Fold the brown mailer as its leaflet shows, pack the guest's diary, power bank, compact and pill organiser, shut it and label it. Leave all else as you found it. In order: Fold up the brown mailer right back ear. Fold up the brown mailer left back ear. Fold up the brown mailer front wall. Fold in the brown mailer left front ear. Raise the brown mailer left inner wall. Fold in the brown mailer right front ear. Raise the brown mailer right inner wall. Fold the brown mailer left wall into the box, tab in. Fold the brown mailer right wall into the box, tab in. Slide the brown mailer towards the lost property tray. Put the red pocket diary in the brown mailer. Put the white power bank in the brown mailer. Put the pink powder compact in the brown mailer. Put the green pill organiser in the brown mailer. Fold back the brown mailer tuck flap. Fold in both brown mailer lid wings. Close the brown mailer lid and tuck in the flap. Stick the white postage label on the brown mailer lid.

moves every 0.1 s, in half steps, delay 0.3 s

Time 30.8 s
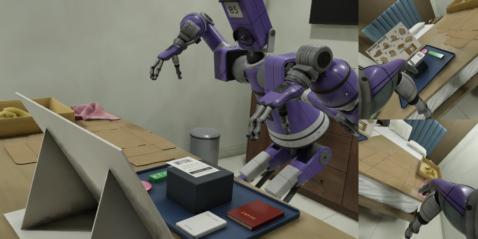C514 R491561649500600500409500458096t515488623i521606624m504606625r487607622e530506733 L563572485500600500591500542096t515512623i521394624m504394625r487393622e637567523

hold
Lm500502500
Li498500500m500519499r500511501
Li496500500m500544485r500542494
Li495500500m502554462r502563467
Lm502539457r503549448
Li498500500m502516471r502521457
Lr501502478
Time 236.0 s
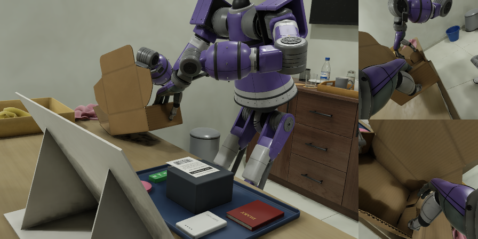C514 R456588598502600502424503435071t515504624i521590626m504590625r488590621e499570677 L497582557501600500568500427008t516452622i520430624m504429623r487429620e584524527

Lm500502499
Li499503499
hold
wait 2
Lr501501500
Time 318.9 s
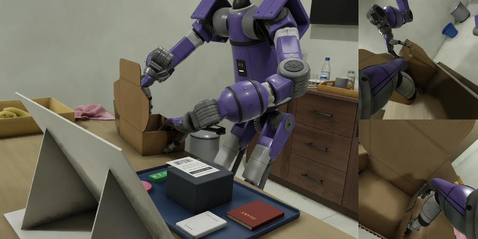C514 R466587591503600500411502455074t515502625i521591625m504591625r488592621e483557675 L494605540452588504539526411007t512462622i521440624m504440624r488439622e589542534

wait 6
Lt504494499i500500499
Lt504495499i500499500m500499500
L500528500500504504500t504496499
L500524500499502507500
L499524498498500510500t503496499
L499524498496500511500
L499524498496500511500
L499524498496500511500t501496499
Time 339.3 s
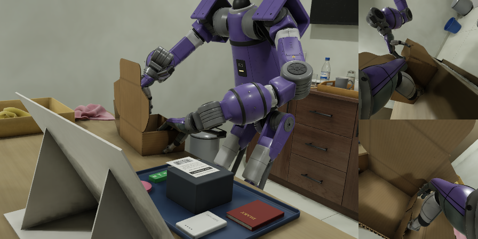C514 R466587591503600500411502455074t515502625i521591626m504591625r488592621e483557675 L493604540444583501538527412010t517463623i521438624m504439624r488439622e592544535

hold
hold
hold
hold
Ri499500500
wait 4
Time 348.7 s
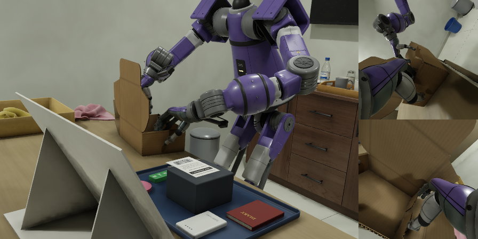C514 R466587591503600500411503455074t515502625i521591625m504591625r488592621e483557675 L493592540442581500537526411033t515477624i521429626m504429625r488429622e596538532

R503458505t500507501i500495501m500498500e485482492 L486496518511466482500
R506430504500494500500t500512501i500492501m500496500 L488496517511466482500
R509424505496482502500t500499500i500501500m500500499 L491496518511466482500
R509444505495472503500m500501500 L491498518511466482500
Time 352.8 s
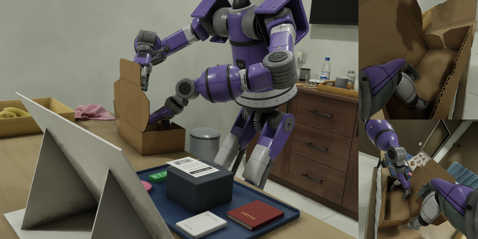C514 R471564594498598479490479403071t515504625i521590625m504590625r488591621e473542699 L485604554499600500600501491067t515494625i521412626m504413625r488413622e579536532

R452520606475472498500t500502500i500495500m500496500r500495500 Lt501487500i500505500
R448522606474472497500t500502500i500497500m500497500 Lt501491500i500503500m500501500
R446528602474472497500 Lt501495500i500501500m500499500
R459550577477476498500t500501500i500498500m500499500 Lt501496500i500499500
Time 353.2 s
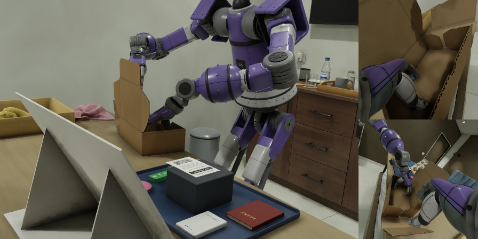C514 R465566608502595469504468405059t515509625i521584625m504584625r488584621e477537715 L485604554499600500600501491062t515492624i521415626m504415625r488413622e579536532

R475574547479482499500t500509499i500494499m500497499 Lt501497500
R489582518486490498500t500501500i500499500m500499500 Lt501498500m500498500
R498572496491494495500i500502500m500501500 Lt501499500i500498500
R513534456494494496500
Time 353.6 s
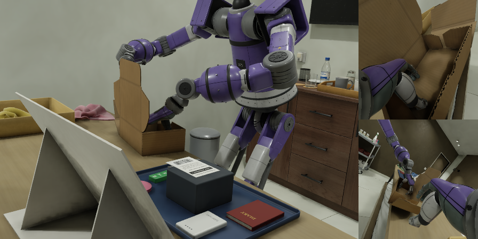C514 R456574626510588453520452414054t515512625i521580625m504581625r488582621e484534728 L485604554499600500600501491062t514492624i521416625m504415625r488413622e579536532

R530496422m500501500
R533474414498496501500 Lt501499500
R535472424500494500500
R532476432503494501500e477500464
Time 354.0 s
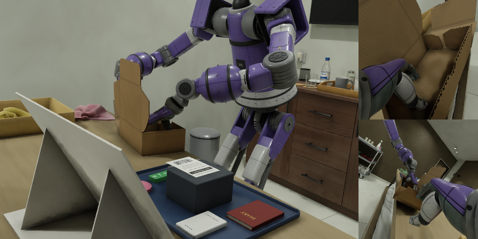C514 R458584622515584448523445419053t515513625i521581625m504581625r488582621e488545723 L485604554499600500600501491063t514493624i521416625m504414625r488413622e579536532

R533482429504496500500e474500459 Lt501500501
R532494427505496502500e477504451
R530504431508496503500
R525514440513494505500i500501500 Li500497500
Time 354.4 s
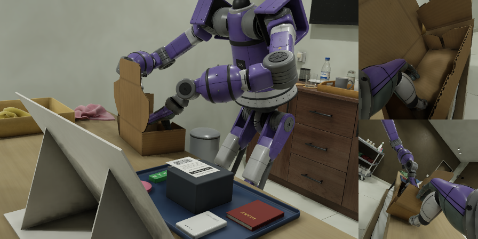C514 R465579607516585449526447420053t515513625i521581625m504581625r488582621e484548714 L485604554499600500600501491063t514493624i521416625m504414625r488413622e579536532

R518522454516492506500
R514528463521490508500
R512532468525490511500
R509532476528492513500i500502501
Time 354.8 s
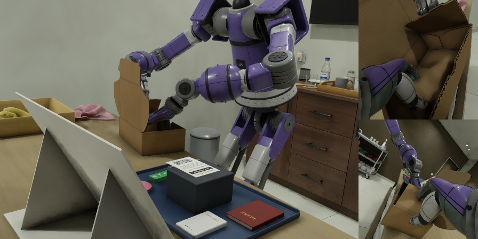C514 R471580594516588456530453417053t515513625i521580625m504581625r488582621e479548704 L485604554499600500600501491063t514493624i521416625m504414625r488413622e579536532

R505534482530494512500i500503501
R500536491522496510500i500501500
R497538495514496507500i500499500
R496538500511498504500m500501501
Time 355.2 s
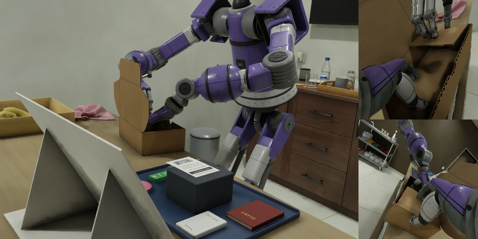C514 R473587589511596473539471412054t515513625i521582626m504581625r488582621e475547693 L485604554499600500600501491063t514493624i521416625m504414625r488413622e579536532

R497534504511498504500t500502500i500498500r500497500
R494532507511500504500t500505499i500495499r500495500
R493530510509500505500i500500499r500495500
R493526512509498505500t500504500i500501500r500495500
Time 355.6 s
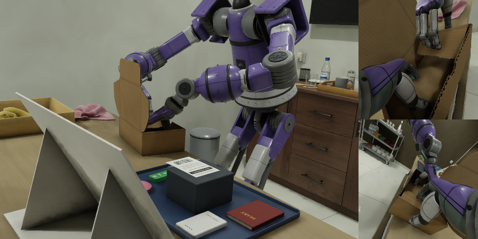C514 R473594589508598484542482411054t515513625i521581626m504582625r488582621e474547688 L485604554499600500600501491063t514493624i521416625m504414625r488413622e579536532

R491520513509496505500t500503500r500501500
R489514514508498503500t500503500
R491512513508500503500t499504500
R496508502508498503500
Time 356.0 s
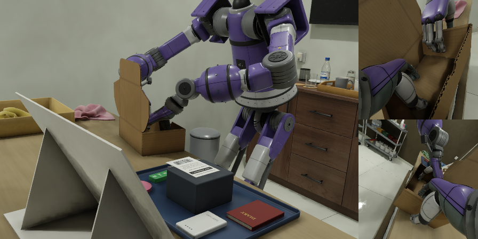C514 R472599591504599490543489411049t515518624i521581625m504582626r488577621e475547687 L485604554499600500600501491063t515493624i521416625m504414625r488413622e579536532

R501504488508496503500t500503500r499500500
R501500488503498501500t500503500
R499498498495500498500t500503500
R495498504489500494500t500503500
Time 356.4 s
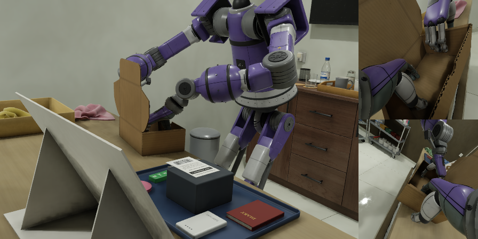C514 R471601593502600495545495411045t515522624i521582625m504582626r488580621e474547686 L485604554499600500600501491063t514493624i521416625m504414625r488413622e579536532

R495498504485500492500t500503500r501500500
R496496502482500491500i500499500
R496496502482500491500t500502500i500499500
R496498502485500492500t500502500e505506515
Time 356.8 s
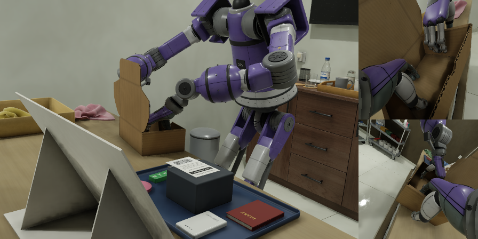C514 R471600592504599491546490412042t515526624i521582625m504583626r487580621e474547686 L485604554499600500600501491063t515493624i521416625m504414625r488413622e579536532

R496500502488500493500t500502500i500499500
Rt500502500i500499500
R498500501497500499500t500502500i500499500
Rt500502500i500499500
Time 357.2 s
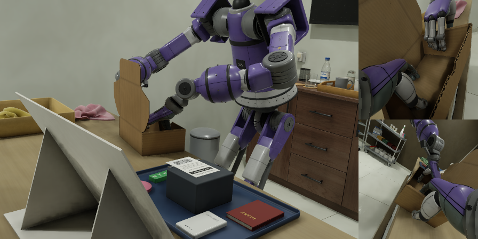C514 R471599592511597479544477413039t515528624i521582625m504583626r488581621e476549690 L485604554499600500600501491063t515493624i521416625m504414625r488413622e579536532

Rt500502500i500499500
Ri500499500
Rt500502500i500499500
Ri500499500
Ri500499500
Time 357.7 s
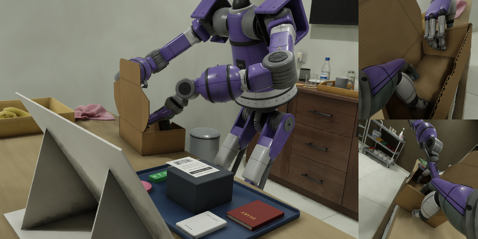C514 R471599592511597477544474414036t516532624i521583625m504583626r488581621e477550691 L485604554499600500600501491063t515493624i521416625m504414625r488413622e579536532

Rt499501500i500499500
R499500498497500499500t499502500i500499500
R498500501489500494500i500499500
R496500502482500489500t500502500i500499500
R496500502485500492500t500498500
Rt502514495i500490499m500494499r500498500
Rt504529486i499481497m500489497r500495500
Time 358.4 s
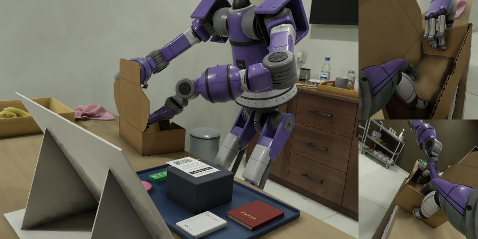C514 R471599592513596474544471415034t515534624i521583625m504583626r488581621e477550691 L485604554499600500600501491063t515493624i521416625m504414625r488413622e579536532

Rt506539478i499475495m500486496r500494499
Rt505534480r500494499
Rt505533481i500481495m500491498r500494499
hold
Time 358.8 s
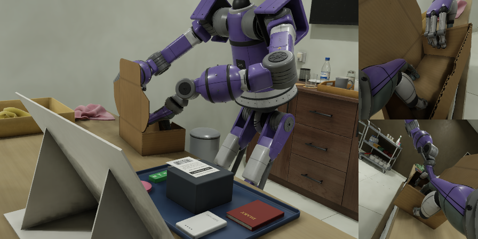C514 R471599593516593468543464417023t515539623i521576625m504577625r488579622e479552692 L485604554499600500600501491063t515493624i521416625m504414625r488413622e579536532

Ri500480495r500495500
R502496495497500499500i499481495
R500494496489500494500
R501494497480500490500
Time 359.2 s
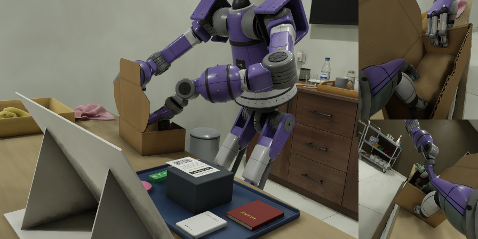C514 R470599593516594468543465417016t515542622i521573625m504573624r488574621e479552692 L485604554499600500600501491063t514493624i521416625m504414625r488413622e579536532

R500494496482502491500r500494499
hold
R501494493
Rr500498499
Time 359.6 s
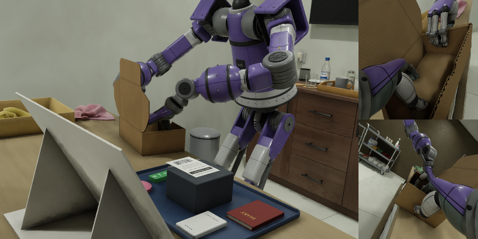C514 R470599593519591463542458419016t515542622i520573625m504573624r488574622e481554693 L485604554499600500600501491063t514493624i521416625m504414625r488413622e579536532

hold
hold
Rt505531482r501495499
R501494493495500498500
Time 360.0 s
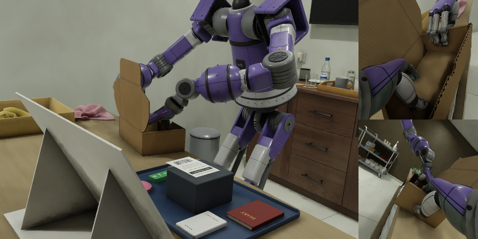C514 R470599593520589460541455420013t515543622i520571625m504572624r487572621e481555694 L485604554499600500600501491063t514493624i521416625m504414625r488413622e579536532

R502494495485500492500
R500494496480500490500
R501494493485500492500r500497499
R501492493
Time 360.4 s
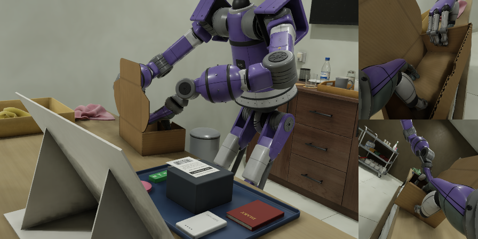C514 R470599593520589459541455421013t515543622i520570625m504571624r488572621e482555694 L485604554499600500600501491063t514493624i521416625m504414625r488413622e579536532

Ri500485496 L506520499
hold
hold
R502490490501498502500t502519491i500491498m500497499r500498500
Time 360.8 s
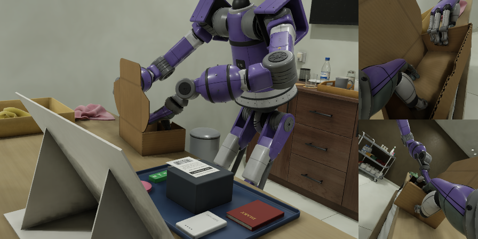C514 R470600593524585453538447424011t515543622i520569624m504570624r488572621e484557693 L485604554499600500600501491064t514493624i521416625m504414625r488413622e579536532

R502490486510498507500t500503499i500498500m500499500r500499500
R503492483520498510500t500499500i500501500m500501500r500501500
R506498484528500513500t500499500i500502500m500502500r500502500
R507504486532500516500t500502499m500502500e467464482
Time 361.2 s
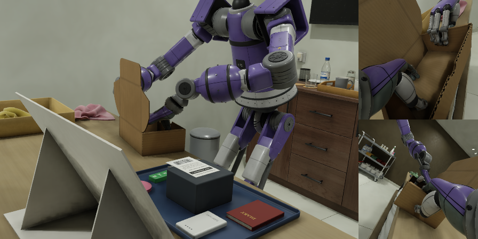C514 R470600593523586454539449423012t515543622i521570624m504570624r488572621e483557693 L485604554499600500600501491064t514493624i521416625m504414625r488413622e579536532

R506510489532500516500i499500500m500499500r500499500
R505514487534500517500i500498500m500497500r500497500
R507516486534500517500t500504498i500497500m500496500r500496500
R504514489530500517500t501505498i500496500m500496500r500496500
